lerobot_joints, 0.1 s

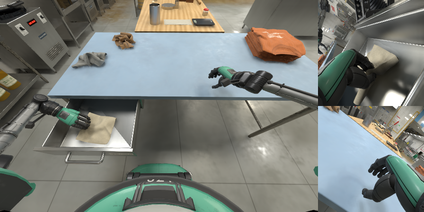R joints 59 75 -70 108 33 -26 56, 576 -296 853, 33 13 -93, 93 13 35, 45, tips 15 17 124, 21 77 125, 4 77 126, -13 77 122, -28 79 109. L joints 28 50 -18 53 97 -105 -140, 380 422 696, 7 -30 -95, 46 86 -23, 0, tips 16 -43 122, 21 -58 125, 4 -56 124, -12 -53 122, -27 -55 109. Torso joints 227. Base. Head 0 48. Camera 139 0 1265, 55 0 -83, 0 -100 0
{"right_j1.pos": 59.3, "right_j2.pos": 75.3, "right_j3.pos": -70.5, "right_j4.pos": 107.8, "right_j5.pos": 33.1, "right_j6.pos": -25.8, "right_j7.pos": 55.8, "right_grip.pos": 47, "right_thumb_x.pos": 15.2, "right_thumb_y.pos": 16.7, "right_thumb_z.pos": 124.3, "right_index_x.pos": 21.2, "right_index_y.pos": 77.0, "right_index_z.pos": 125.2, "right_middle_x.pos": 3.7, "right_middle_y.pos": 77.2, "right_middle_z.pos": 125.6, "right_ring_x.pos": -12.8, "right_ring_y.pos": 76.9, "right_ring_z.pos": 121.5, "right_little_x.pos": -27.8, "right_little_y.pos": 79.2, "right_little_z.pos": 109.2, "left_j1.pos": 28.0, "left_j2.pos": 50.1, "left_j3.pos": -17.7, "left_j4.pos": 52.5, "left_j5.pos": 97.1, "left_j6.pos": -105.0, "left_j7.pos": -140.3, "left_grip.pos": 0, "left_thumb_x.pos": 16.4, "left_thumb_y.pos": -42.8, "left_thumb_z.pos": 122.0, "left_index_x.pos": 20.9, "left_index_y.pos": -57.6, "left_index_z.pos": 124.9, "left_middle_x.pos": 4.0, "left_middle_y.pos": -55.9, "left_middle_z.pos": 124.2, "left_ring_x.pos": -12.3, "left_ring_y.pos": -53.3, "left_ring_z.pos": 121.7, "left_little_x.pos": -27.1, "left_little_y.pos": -55.2, "left_little_z.pos": 109.4, "t1.pos": 227.1, "forward.pos": 0.0, "left.pos": 0.0, "turn_left.pos": 0.0, "pan.pos": 0.0, "tilt.pos": 48.0}

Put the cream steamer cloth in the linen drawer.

{"right_j1.pos": 59.3, "right_j2.pos": 75.3, "right_j3.pos": -70.5, "right_j4.pos": 107.9, "right_j5.pos": 33.1, "right_j6.pos": -25.8, "right_j7.pos": 55.8, "right_grip.pos": 48, "right_thumb_x.pos": 15.5, "right_thumb_y.pos": 17.0, "right_thumb_z.pos": 124.3, "right_index_x.pos": 21.2, "right_index_y.pos": 76.5, "right_index_z.pos": 125.2, "right_middle_x.pos": 3.7, "right_middle_y.pos": 76.6, "right_middle_z.pos": 125.5, "right_ring_x.pos": -12.7, "right_ring_y.pos": 76.4, "right_ring_z.pos": 121.5, "right_little_x.pos": -27.4, "right_little_y.pos": 78.8, "right_little_z.pos": 109.2, "left_j1.pos": 29.9, "left_j2.pos": 49.1, "left_j3.pos": -18.6, "left_j4.pos": 48.9, "left_j5.pos": 95.8, "left_j6.pos": -105.1, "left_j7.pos": -141.9, "left_grip.pos": 0, "left_thumb_x.pos": 17.2, "left_thumb_y.pos": -52.8, "left_thumb_z.pos": 118.1, "left_index_x.pos": 20.9, "left_index_y.pos": -50.3, "left_index_z.pos": 122.6, "left_middle_x.pos": 4.5, "left_middle_y.pos": -54.3, "left_middle_z.pos": 123.5, "left_ring_x.pos": -12.3, "left_ring_y.pos": -53.3, "left_ring_z.pos": 121.7, "left_little_x.pos": -27.2, "left_little_y.pos": -55.2, "left_little_z.pos": 109.4, "t1.pos": 227.1, "forward.pos": 0.0, "left.pos": 0.1, "turn_left.pos": 0.0, "pan.pos": -0.1, "tilt.pos": 48.0}
